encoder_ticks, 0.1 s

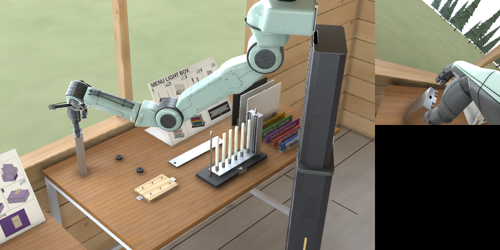R joints -3 45 62 -38 -90 63, 808 -85 227, 3 -7 -100, 41 -91 8, 84, tips 20 5 149, 30 107 150, 9 108 150, -14 48 80. Torso joints 775. Base. Camera 14 1630 1344, 17 -84 -52, -98 -19 -1
2013,2565,2752,1614,1028,2760,84,20,5,149,30,107,150,9,108,150,-14,48,80,775,0,0,2048

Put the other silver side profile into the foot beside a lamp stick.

2013,2562,2743,1614,1037,2767,81,20,8,149,30,107,150,9,106,150,-14,48,80,775,0,0,2048
